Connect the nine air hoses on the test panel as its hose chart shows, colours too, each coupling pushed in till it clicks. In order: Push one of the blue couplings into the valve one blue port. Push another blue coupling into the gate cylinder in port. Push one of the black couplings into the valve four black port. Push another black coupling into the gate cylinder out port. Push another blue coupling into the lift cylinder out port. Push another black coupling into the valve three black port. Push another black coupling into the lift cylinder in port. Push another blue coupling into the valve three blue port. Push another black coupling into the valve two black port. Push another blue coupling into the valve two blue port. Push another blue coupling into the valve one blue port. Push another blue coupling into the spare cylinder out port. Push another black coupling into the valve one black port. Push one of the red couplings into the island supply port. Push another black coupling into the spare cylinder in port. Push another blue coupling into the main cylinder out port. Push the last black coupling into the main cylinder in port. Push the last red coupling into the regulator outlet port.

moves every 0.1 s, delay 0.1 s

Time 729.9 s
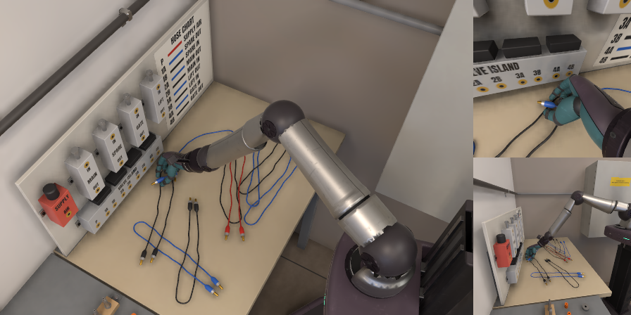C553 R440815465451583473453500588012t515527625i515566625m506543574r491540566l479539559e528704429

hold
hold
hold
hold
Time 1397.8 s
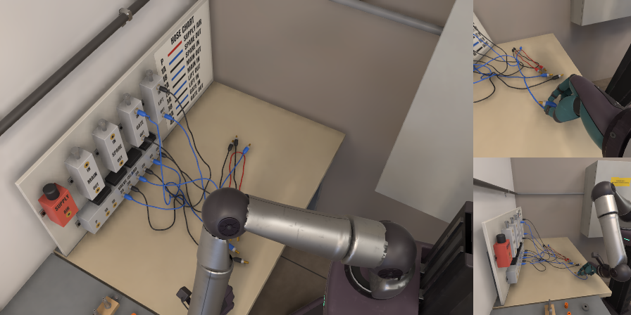C553 R482810375462572558583499556002t517535624i516560625m506544566r490542559l478540553e498699368

hold
hold
hold
hold
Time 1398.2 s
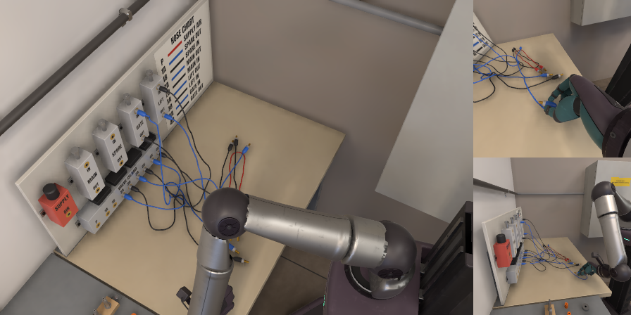C553 R482810375462572558583499556002t517535624i516560625m506544566r490542559l478540553e498699368

hold
hold
hold
hold
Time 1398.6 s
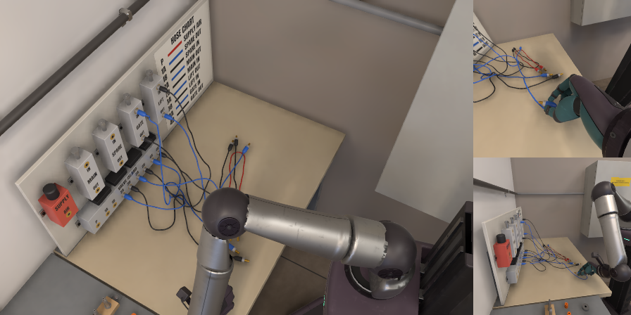C553 R482810375462572558583499556002t517535624i516560625m506544566r490542559l478540553e498699368

hold
hold
hold
R505499502499497501500
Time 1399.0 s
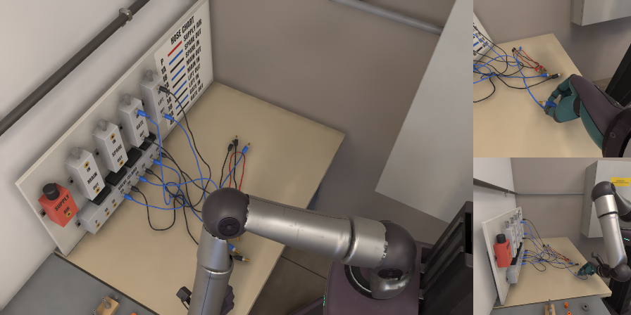C553 R482810375462572558583499556002t517535624i516560625m506544566r490542559l478540553e498699368

R509498505499494501500
R515498508500491500500e503492505
R519498510500488500500
R520500510500488500500
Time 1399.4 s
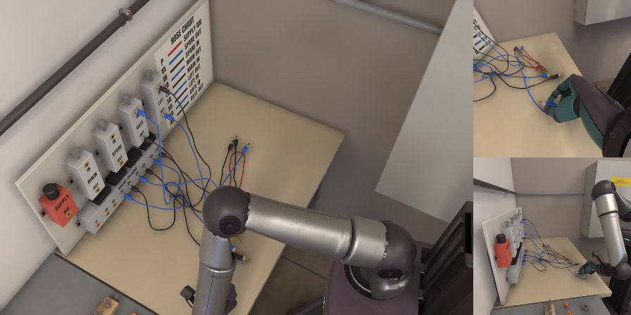C553 R483809376459572556580500559002t517535624i516560625m506544566r490542559l478540553e498698368

R519501509500489500500t499504499
R516501508
R513501506
hold
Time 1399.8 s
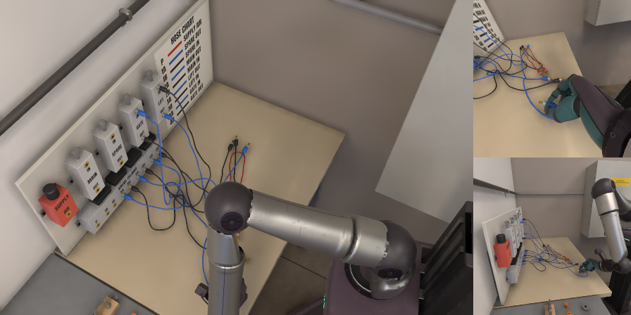C553 R488810379452572551573500568002t517535624i516559625m506544566r490542559l478540553e499696369

hold
hold
hold
hold
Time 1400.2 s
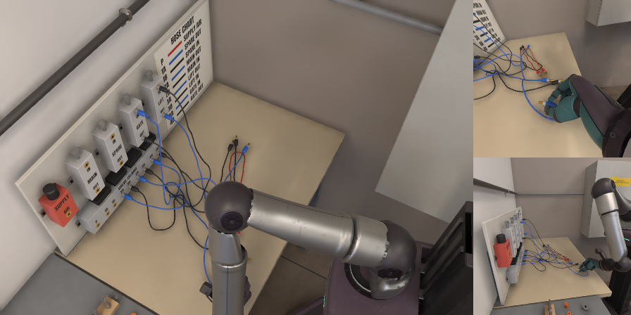C553 R490810380452572550572500569002t516535624i516559625m506544566r490542559l478540553e499696369

hold
R498493502500499500500
R494486504501497500500
R485474508502495500500
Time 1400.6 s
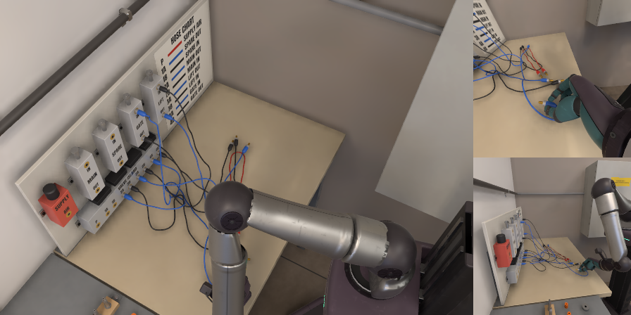C553 R490810380452572550572500569002t516535624i516559625m506544566r490542559l478540553e499696369

R475466511503494499500
R466462514504494499500
R459463516505493499500t501505499i500495498l501500500
R454467517505493499500
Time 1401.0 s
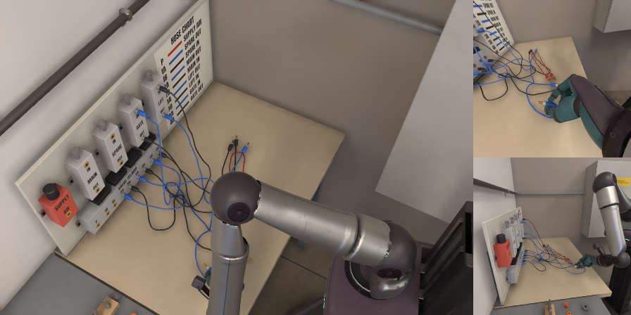C553 R483801382450571549568497573002t516535624i516559625m506544566r490542559l478540553e503688370

R451471517504493499500
R449475517504494499500
R447479517504494499500
R446481518504494500500
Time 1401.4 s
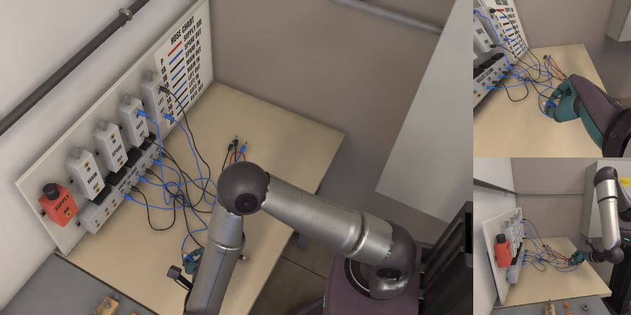C553 R468792387447570549563493578002t517535624i516559625m506544566r490542559l479541553e505683372

R446484518504494500500
R445486519503494500500t501506498i501495498
R445488519503494499500t501508498i501493498m500501499r500501499l500500499
R445490519503494499500t501509498i501492498m500501498r500501498l500501499
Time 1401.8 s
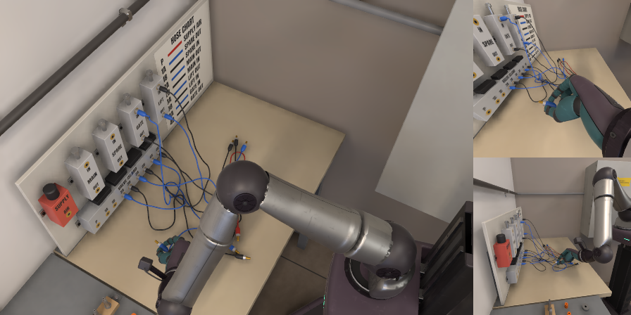C553 R451787392445568548558489581002t517535624i516559625m506544566r490542559l479541553e505684373

R445492519504494499500t500510497i501491497l500501498
R445494520504494500500t501511497i502489497m500500498r499501498
R445495521504494500500t501512496i502488496m500500498
R445497522503494500500
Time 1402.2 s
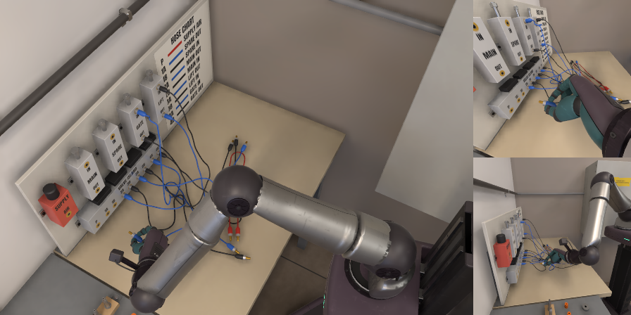C553 R434784398443567547553486584001t517536624i516559625m507545564r490543557l478541552e502690373

R445498523502495500500t501513496i502488496
R446499524
R447500524501498500500
R451501524
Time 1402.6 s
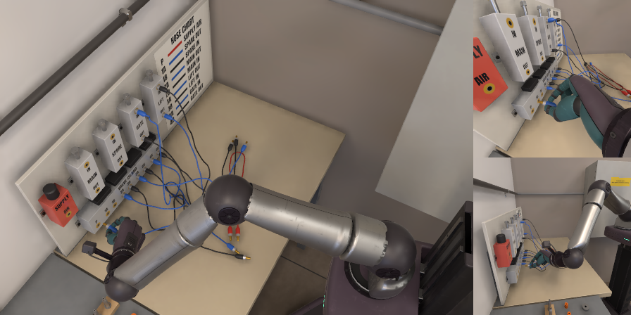C553 R416784404441566546549483586000t517536624i516559625m507545563r489543556l478541551e499699374

R458502522
R469501517
R480501512
R490500507
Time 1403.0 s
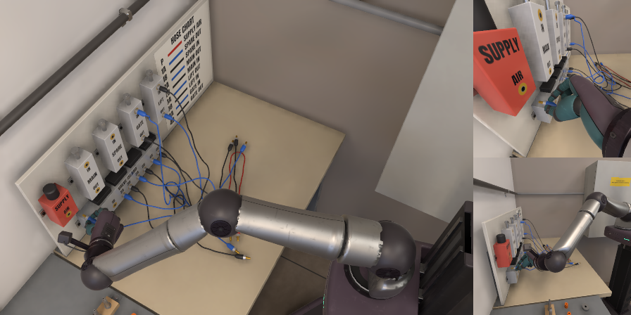C553 R402784411441566546548482586000t517536624i516559625m507545563r489543556l478541551e495711373

Rt501508498i501491497
Rt500504499i500494498
Rm500500502r500499501l500500501
Rt501506498
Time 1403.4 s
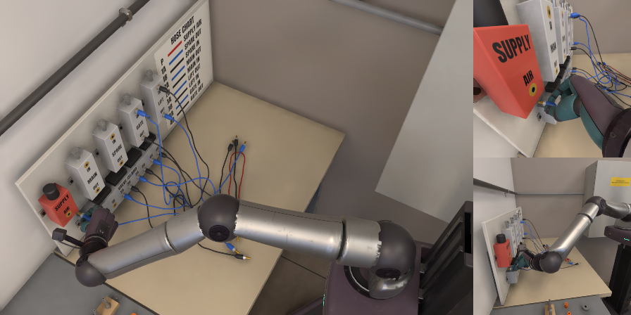C553 R399785412441566546548483586001t516536625i516559625m507545563r489543556l478541551e494714373

Rr500499502
hold
Rm500499501l501499501
hold
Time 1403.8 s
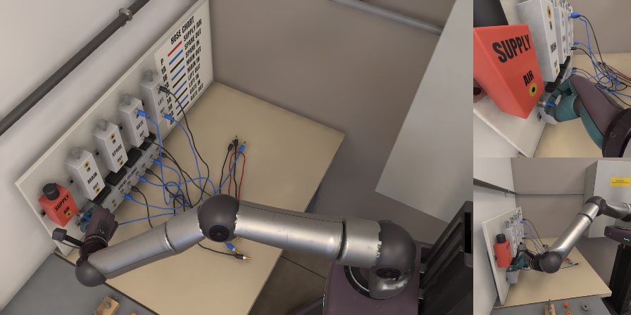C553 R399785412441566546548483586002t516536625i516559625m507545565r490542558l478541552e494715373

hold
hold
hold
hold
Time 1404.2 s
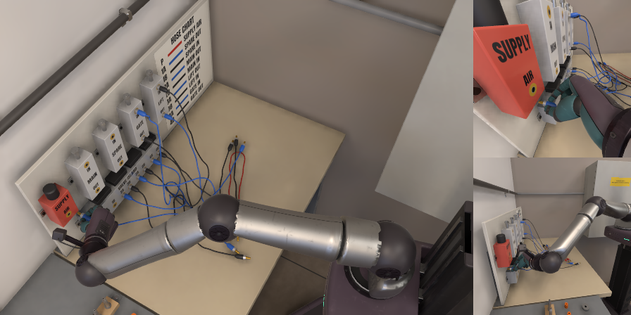C553 R399785412441566546548483586001t516536625i516559625m507544565r490542559l478540553e494715373

hold
hold
hold
hold
